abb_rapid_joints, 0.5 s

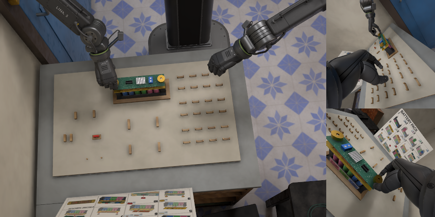R joints 63 74 -106 116 17 -34 73, 426 -300 116, 1 0 -100, 98 19 1, 11, tips 14 23 105, 13 56 105, 5 38 59, -9 35 52, -18 34 48. L joints 57 46 -91 109 69 -29 -21, 423 45 143, 12 -13 -98, -16 98 -15, 13, tips 12 -21 105, 13 -57 105, 6 -37 62, -8 -34 55, -18 -32 50. Torso joints 923. Base. Camera 961 -103 1364, -32 -3 -95, 7 100 -6
T_ROB_R: MoveAbsJ [62.6,74.5,-106.2,115.9,16.6,-34.5,72.8], vmax, fine, tool0;
T_ROB_R: g_MoveTo 11.1;
T_ROB_R: Set_thumb [14.0,23.2,104.6];
T_ROB_R: Set_index [12.6,56.0,105.4];
T_ROB_R: Set_middle [5.4,37.9,58.7];
T_ROB_R: Set_ring [-8.6,34.7,52.4];
T_ROB_R: Set_little [-17.8,34.0,47.7];
T_ROB_L: MoveAbsJ [57.0,46.2,-91.1,109.2,69.2,-29.3,-21.3], vmax, fine, tool0;
T_ROB_L: g_MoveTo 13.3;
T_ROB_L: Set_thumb [12.4,-21.0,104.9];
T_ROB_L: Set_index [12.6,-57.3,105.1];
T_ROB_L: Set_middle [5.7,-36.6,62.0];
T_ROB_L: Set_ring [-8.0,-34.1,55.4];
T_ROB_L: Set_little [-17.6,-32.5,50.3];
Set_torso [922.7];
Set_base [0.0,0.0,0.0];

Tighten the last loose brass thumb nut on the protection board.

T_ROB_R: MoveAbsJ [62.6,74.5,-106.2,115.9,16.7,-34.5,72.7], vmax, fine, tool0;
T_ROB_R: g_MoveTo 13.2;
T_ROB_R: Set_thumb [0.3,23.4,104.7];
T_ROB_R: Set_index [26.5,55.9,105.5];
T_ROB_R: Set_middle [5.4,37.9,57.9];
T_ROB_R: Set_ring [-8.6,34.7,52.3];
T_ROB_R: Set_little [-17.4,34.1,47.8];
T_ROB_L: MoveAbsJ [57.0,46.2,-91.1,109.2,69.3,-29.3,-21.4], vmax, fine, tool0;
T_ROB_L: g_MoveTo 13.2;
T_ROB_L: Set_thumb [12.6,-21.1,105.0];
T_ROB_L: Set_index [12.6,-57.8,105.2];
T_ROB_L: Set_middle [5.6,-36.6,62.2];
T_ROB_L: Set_ring [-8.1,-34.2,54.8];
T_ROB_L: Set_little [-17.4,-32.5,50.5];
Set_base [0.0,0.1,0.0];
